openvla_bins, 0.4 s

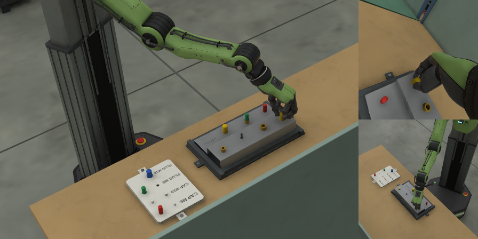R 307 -19 1793, 8 75 66, 93 18 -33, 9, tips 14 35 125, 24 59 126, 6 58 125, -10 43 56. Base. Camera 1271, -8 -75 -66

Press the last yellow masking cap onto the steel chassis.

125 120 120 128 128 128 66 128 120 128 128 135 128 128 136 129 128 127 131 128 128 128
